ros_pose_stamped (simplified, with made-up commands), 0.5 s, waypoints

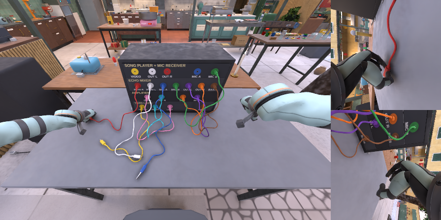R 476 -334 197, 6 -53 -85, 100 3 5, 14, tips 15 21 90, 14 58 91, 5 36 62. L 613 459 2, 27 46 -85, -90 43 -5, 3, tips 15 -27 90, 16 -49 91, 5 -37 59. Base. Head 0 35. Camera 176 0 520, 70 0 -71, 0 -100 0
right_pose: {position: {x: 0.4762, y: -0.3336, z: 0.1969}, orientation: {x: 0.674, y: 0.685, z: -0.175, w: 0.216}}
right_gripper: {position: 0.0139}
right_thumb: {thumb_x: 0.0146, thumb_y: 0.0207, thumb_z: 0.0902}
right_index: {index_x: 0.0141, index_y: 0.0580, index_z: 0.0913}
right_middle: {middle_x: 0.0054, middle_y: 0.0364, middle_z: 0.0619}
left_pose: {position: {x: 0.6126, y: 0.4588, z: 0.0022}, orientation: {x: -0.520, y: 0.809, z: 0.124, w: 0.246}}
left_gripper: {position: 0.0035}
left_thumb: {thumb_x: 0.0147, thumb_y: -0.0268, thumb_z: 0.0899}
left_index: {index_x: 0.0160, index_y: -0.0489, index_z: 0.0913}
left_middle: {middle_x: 0.0053, middle_y: -0.0368, middle_z: 0.0587}
base: {forward: 0.0000, left: 0.0000, turn_left: 0.000}
head: {pan: 0.000, tilt: 0.609}

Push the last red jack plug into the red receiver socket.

right_pose: {position: {x: 0.4763, y: -0.3337, z: 0.1968}, orientation: {x: 0.674, y: 0.685, z: -0.176, w: 0.216}}
right_gripper: {position: 0.0138}
right_thumb: {thumb_x: 0.0150, thumb_y: 0.0207, thumb_z: 0.0901}
right_index: {index_x: 0.0142, index_y: 0.0581, index_z: 0.0917}
right_middle: {middle_x: 0.0055, middle_y: 0.0365, middle_z: 0.0619}
left_pose: {position: {x: 0.6078, y: 0.4592, z: 0.0154}, orientation: {x: -0.520, y: 0.809, z: 0.124, w: 0.246}}
left_gripper: {position: 0.0000}
left_thumb: {thumb_x: 0.0159, thumb_y: -0.0425, thumb_z: 0.0821}
left_index: {index_x: 0.0182, index_y: -0.0337, index_z: 0.0825}
left_middle: {middle_x: 0.0053, middle_y: -0.0369, middle_z: 0.0542}
base: {forward: 0.0001, left: 0.0002, turn_left: 0.000}
head: {pan: -0.002, tilt: 0.608}
